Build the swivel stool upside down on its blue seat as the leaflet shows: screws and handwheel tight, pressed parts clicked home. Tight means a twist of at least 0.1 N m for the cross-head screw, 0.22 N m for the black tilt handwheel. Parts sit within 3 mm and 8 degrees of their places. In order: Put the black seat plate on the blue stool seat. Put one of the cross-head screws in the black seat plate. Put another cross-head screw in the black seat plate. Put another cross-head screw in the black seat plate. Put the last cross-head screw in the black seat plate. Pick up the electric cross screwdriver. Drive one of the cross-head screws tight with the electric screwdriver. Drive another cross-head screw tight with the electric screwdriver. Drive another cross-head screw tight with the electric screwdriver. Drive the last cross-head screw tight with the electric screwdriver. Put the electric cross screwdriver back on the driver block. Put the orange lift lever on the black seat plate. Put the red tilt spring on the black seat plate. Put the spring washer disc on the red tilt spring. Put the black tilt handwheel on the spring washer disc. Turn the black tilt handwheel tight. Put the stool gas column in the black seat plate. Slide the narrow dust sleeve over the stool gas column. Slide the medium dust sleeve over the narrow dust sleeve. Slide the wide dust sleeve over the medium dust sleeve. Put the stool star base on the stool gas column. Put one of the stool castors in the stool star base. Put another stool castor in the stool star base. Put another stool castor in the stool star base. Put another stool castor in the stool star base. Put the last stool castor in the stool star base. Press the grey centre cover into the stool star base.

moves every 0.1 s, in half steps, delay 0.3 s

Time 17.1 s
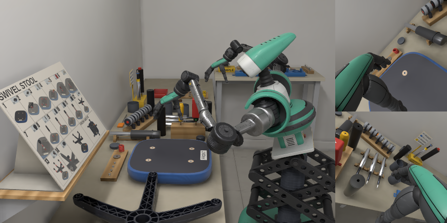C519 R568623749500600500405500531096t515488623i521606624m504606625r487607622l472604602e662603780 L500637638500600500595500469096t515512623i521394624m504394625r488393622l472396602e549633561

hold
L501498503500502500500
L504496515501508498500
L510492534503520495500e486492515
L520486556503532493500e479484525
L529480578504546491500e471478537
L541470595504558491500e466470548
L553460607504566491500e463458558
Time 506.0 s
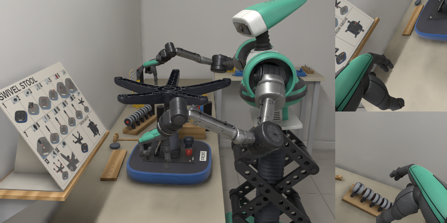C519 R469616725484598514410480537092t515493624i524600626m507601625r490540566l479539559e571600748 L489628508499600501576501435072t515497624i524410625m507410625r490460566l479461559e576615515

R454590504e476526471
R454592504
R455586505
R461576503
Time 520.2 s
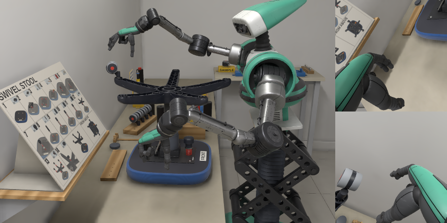C519 R445567673471595507406470514095t515494624i524603625m506605625r490540564l478540558e539567714 L489628508499600501576501435072t515497624i524410625m507410625r490460566l479461559e576615515

R505588560502506496500i500497500
R506586563502506496500e527536540
R506586563500506496500e532532540
R506586563499506497500e533532538
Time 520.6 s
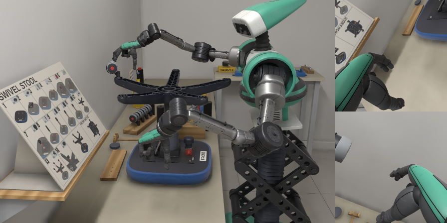C519 R445586686473596509406472519091t515494624i524600626m506600625r490540566l479539559e543578725 L489628508500600501576501435072t515497624i524410625m507410625r490460566l479461559e576615515

R506588563501508498500e529534532
R504586562501508498500e529532527
R504588562502506496500e527528522
R506586563502506496500
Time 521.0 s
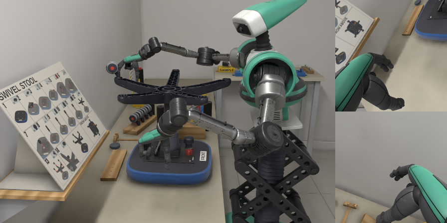C519 R446605700476597510406474523091t515494624i524600625m506600625r490540566l479539560e550586733 L489628508500600501576501435072t515497624i524410625m507410625r490460566l479461559e576615515

R506586563499506497500
R506588563499508497500
R506586563501508498500
R506586561501506498500
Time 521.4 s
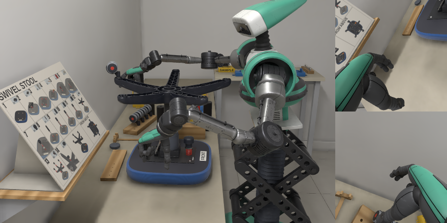C519 R447623713479597512407476528091t515494624i524600625m506600625r490540566l479539560e556592738 L489628508499600501576501435072t515497624i524410625m507410625r490460566l479461559e576615515

R506586563501506498500
R506586561501506498500e510518503
R504578555501506498500
R503564548501506498500
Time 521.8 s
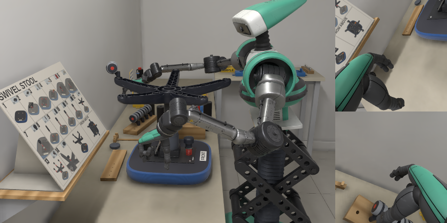C519 R448642727481597513408478532091t515494624i524600625m506600625r490540566l479539560e560598741 L489628508500600501576501435072t515497624i524410625m507410625r490460566l479461559e576615515

R503548535501504498500
R502532523
R502514510
R501504503
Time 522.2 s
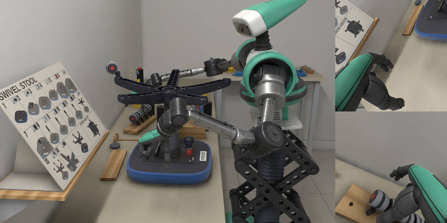C519 R449658738484598514409480536091t515494624i524600625m506600625r490540566l479539560e562602741 L489628508500600501576501435072t515497624i524410625m507410625r490460566l479461559e576615515

hold
hold
R499516502t500504500i500497500m500498500
R498532504t500506500i500494500m500495500
R496540505
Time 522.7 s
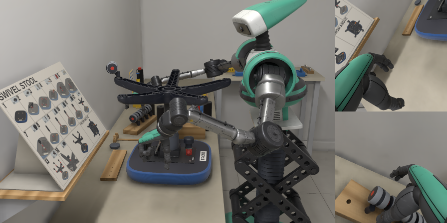C519 R449661740484598514409480536091t515494624i524600625m506600625r490540566l479539560e562604740 L489628508499600501576501435072t515497624i524410625m507410625r490460566l479461559e576615515

R495538506t500505500i500495500m500495500
R496534505t500506500i500495500m500495500
R496526503t500506500i500495500m500495500
R499514502t500506500i500495500m501495500
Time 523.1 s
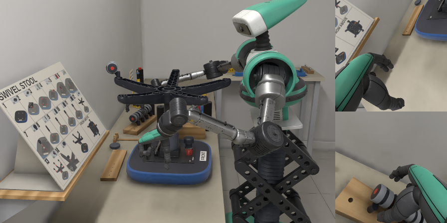C519 R448667741484598514409480536081t515499624i524595625m506596625r490540566l479539560e561606738 L489628508500600501576501435072t515497624i524410625m507410625r490460566l479461559e576615515

Rt500505500i500495500m501495500
Rt500505500i500495500m500495500
Rt500505500i500495500m500495500
Rt500505500i500495500m500495500
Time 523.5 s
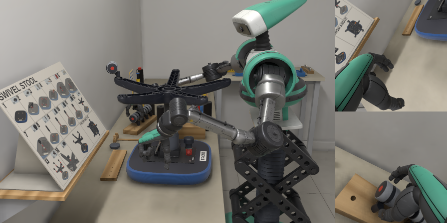C519 R448673742484598514409480536069t515505624i523589625m506591625r490540566l479539560e560608736 L489628508500600501576501435072t515497624i524410625m507410625r490460566l479461559e576615515

Rt500505500i500495500m500495500
Rt500504500i501500500m500495500
R500500500t500504500i500501500m500495500
Rt500504500m500500499
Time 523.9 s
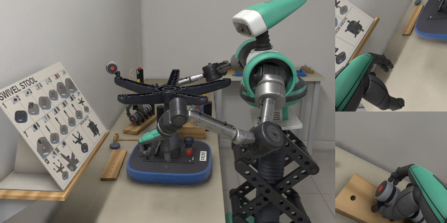C519 R448673742484598514409479536058t515511624i524584625m506584625r490540566l479539560e560608736 L489628508500600501576501435072t515497624i524410625m507410625r490460566l479461559e576615515

Rt500504500m500501500
Rt500504500
hold
Rt500503500
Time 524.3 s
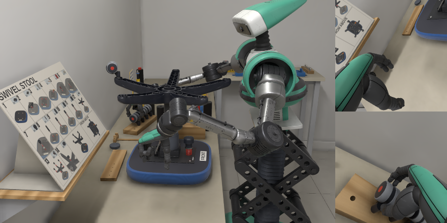C519 R448672742484598514409479536051t515516624i524583625m506581626r490540566l479539560e560608736 L489628508500600501576501435072t515497624i524410625m507410625r490460566l479461559e576615515

Rt501512498i500493500m500493499r500500499l500500499
Rt502527493i499485499m499485497r500500497l500500497
Rt504540485i498477496m499478493
Rm499479494r500500497
Rt504540484i498477495m500480494r500500497l501500498
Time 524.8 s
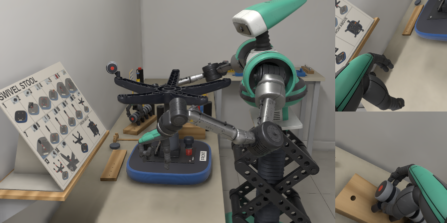C519 R448673742484598514409479536047t515520624i524583625m506582626r490540566l479539559e560608736 L489628508500600501576501435072t515497624i524410625m507410625r490460566l479461559e576615515

Rt504539484i499480496m500478493r500500497l501501498
Rr500500497l501501498
Rr500500497l500500498
hold
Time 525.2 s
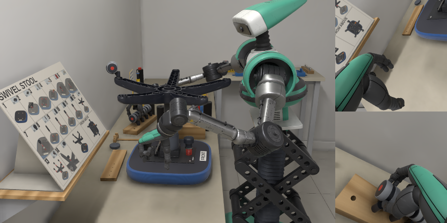C519 R448672742483597515409479536041t515523624i523578625m506580625r490540562l479540556e560608736 L489628508499600501576501435072t515497624i524410625m507410625r490460566l479461559e576615515

R500496500r500501497l500500498
R499486502
R500466500
R499440497498500499500r499501499l500501499e504472520
R504424491496496498500e508464526
R511412481488488497500
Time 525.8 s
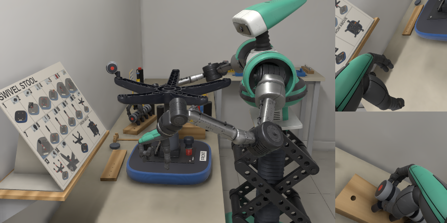C519 R448672742483597515409479536041t515523624i523578625m506580625r491541557l479540553e560608736 L489628508500600501576501435072t515497624i524410625m507410625r490460566l479461559e576615515

R514404471483482494500t505539484r500502499l500501499
R516400466480480495500
R516398461482480496500
R516400457486480493500
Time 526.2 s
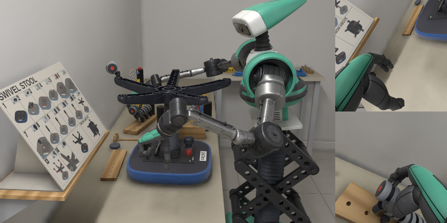C519 R449657740484598510408481534041t515523624i524578625m506580625r490541557l478541552e562601741 L489628508500600501576501435072t515497624i524410625m507410625r490460566l479461559e576615515

R513402451488482492500
R511404445491484491500e486466498
R510406443496486489500e480466490
R511408441498486490500e474468485
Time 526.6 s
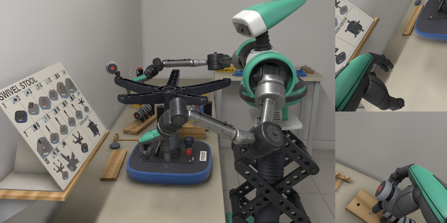C519 R452636731487599496403488522041t515523624i524579625m506580625r490543556l478542551e566595746 L489628508500600501576501435072t515497624i524410625m507410625r490460566l479461559e576615515

R511410441496486489500e471466482
R509410440496486489500
R509410440498486490500
R510410438498486490500
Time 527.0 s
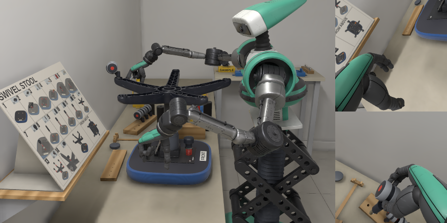C519 R455616719495600492401495511041t515523624i524579625m506580625r490543556l478542551e562588744 L489628508500600500576501435072t515497624i524410625m507410625r490460566l479461559e576615515

R512410439498486490500
R511408441498486490500
R511410441496486489500
R512410439498486490500
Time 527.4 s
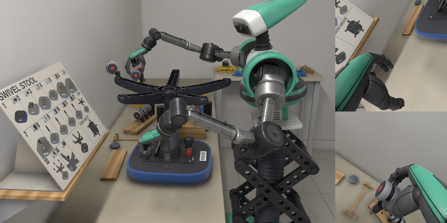C519 R458598706503599490400503501041t515523624i524579625m506580625r490543556l478542551e555580739 L489628508500600500576501435072t515497624i524410625m507410625r490460566l479461559e576615515

R511414441498486490500t506539484e472440447
R508422446497488492500
R507434457498490495500
R506452469500494496500
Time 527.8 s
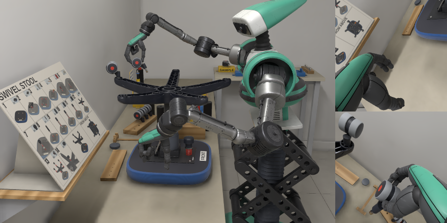C519 R461578693512599489401511490041t515523624i524579625m506580625r490543556l478542551e547570729 L489628508500600500576501435072t515497624i524410625m507410625r490460566l479461559e576615515

R504472482499496497500
hold
R500496500
hold
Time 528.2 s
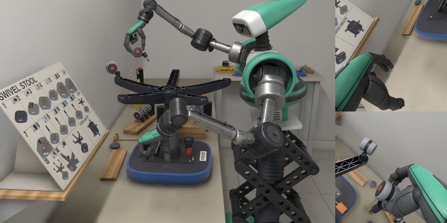C519 R462564684517598490403515483041t516523624i524579625m506580625r490543556l478542551e543560718 L489628508500600501576501435072t515497624i524410625m507410625r490460566l479461559e576615515

hold
B500502500
B500508500
R501498498 B500519500
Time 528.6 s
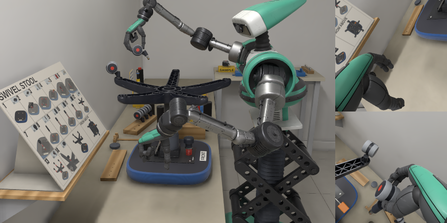C519 R463563683518598489403516482041t516523624i524579625m506580625r490543556l478542551e543559717 L489628508500600500576501435072t515497624i524410625m507410625r490460566l479461559e576615515

B500530500
B499539501
B499546501
B500550500
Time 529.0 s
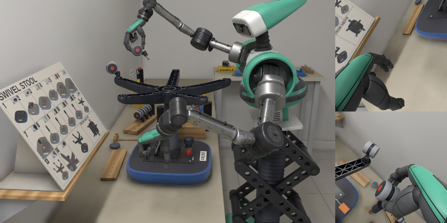C519 R462563681518598489403516482041t516523624i524579625m506580625r490543556l478542551e542559714 L489627505499600500576500435072t515497624i524410625m507410625r490460566l479461559e576615512

B500551500
B499550501
B499547501
B500541500
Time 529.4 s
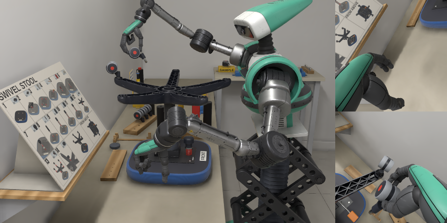C519 R461563660518598489403516482041t516523624i524579625m506580625r490543556l478542551e541559695 L488628485499600501576501435072t515497624i524410625m507410625r490460566l479461559e575615493

B500533500
B500523500
B500512500
hold
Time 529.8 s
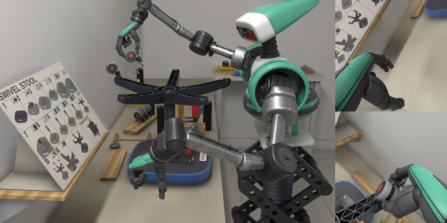C519 R459563639518598489403516482041t516523624i524579625m506580625r490543556l478542551e539559675 L486628464500600501576501435072t515497624i524410625m507410625r490460566l479461559e573615472

hold
hold
hold
hold
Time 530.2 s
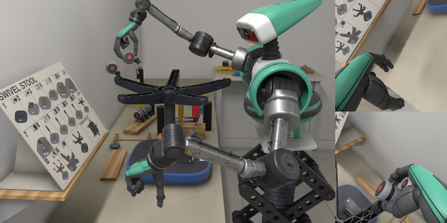C519 R458563633518598490403516482041t516523624i524579625m506580625r490543556l478542551e538559668 L485628458500600501576501435072t515497624i524410625m507410625r490460566l479461559e572615466

R499498479501500503500
R497498465503500508500
R495496440504502515500
R492494419505502518500
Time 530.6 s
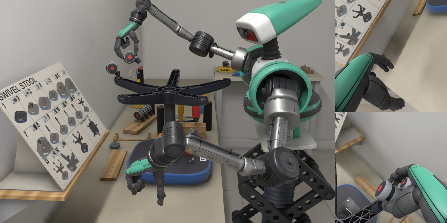C519 R458563634518598489403516482041t516523624i524579625m506580625r490543556l478542551e538559668 L485628458500600501576501435072t515497624i524410625m507410625r490460566l479461559e572615466

R491494403506502520500
R489494397507502523500
R489494397507500523500e490492462
R491494398507500523500e491486458
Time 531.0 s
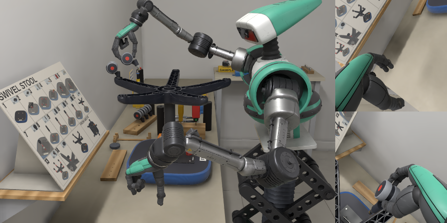C519 R457562622509599492402507483041t516523624i524579625m506580625r490543556l478542551e537560666 L485628459500600500576501435072t515497624i524410625m507410625r490460566l479461559e572615466

R491494398507502523500
R491496398507502523500
R491494403507502523500
R492498410505502522500
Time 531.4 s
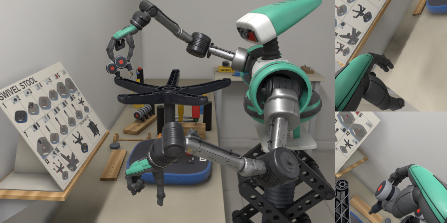C519 R454562600492600497402492484041t516523624i524579625m506580625r490543556l478542551e534558657 L485628458500600500576501435072t515497624i524410625m507410625r490460566l479461559e572615466

R494512433503500517500
R496528458502500510500
R497534483
R500528496499500502500
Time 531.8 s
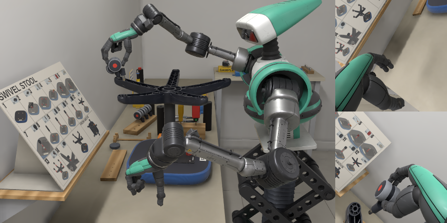C519 R451561579476597502404476484041t516523624i524579625m506580625r490543556l478542551e532557644 L485628458500600500576501435072t515497624i524410625m507410625r490460566l479461559e572615466

R501516503
R502504501
hold
hold
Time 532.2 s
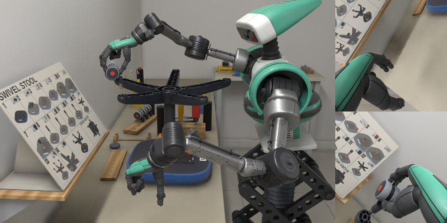C519 R450567573471596502405472484041t516523624i524579625m506580625r490543556l478542551e531560642 L485628458500600501576501435072t515497624i524410625m507410625r490460566l479461559e572615466

hold
hold
R501498503
hold
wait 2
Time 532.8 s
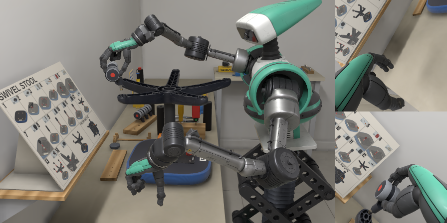C519 R450568573471596502405472484041t516523624i524579625m506580625r490543556l478542551e531560643 L485628458500600501576501435072t515497624i524410625m507410625r490460566l479461559e572615466

R502500501
R503504504499500502500
R505506504498500504500
R506506505498500504500
R507506503496500503500
